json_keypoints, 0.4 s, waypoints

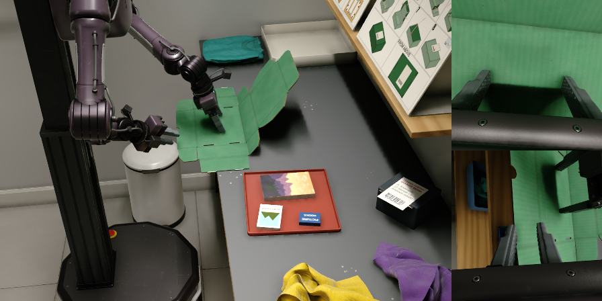R 211 -30 834, 68 51 -54, 62 1 79, 24. L 367 70 817, 35 0 -94, 1 -100 0, 90. Base. Camera 276 -1600 1870, 5 82 -57, 100 -9 -4
{"right": {"points": [129.7, -91.0, 898.1, 197.1, -30.5, 816.2, 224.5, -30.2, 851.0]}, "left": {"points": [324.7, 69.8, 929.6, 367.7, 15.1, 817.4, 366.5, 125.3, 817.4]}, "base": [0.0, 0.0, 0.000]}

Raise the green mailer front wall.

{"right": {"points": [136.8, -87.2, 884.2, 200.4, -26.9, 797.6, 235.2, -26.4, 841.7]}, "left": {"points": [323.8, 72.0, 921.8, 365.3, 17.2, 809.1, 365.1, 127.4, 809.2]}}
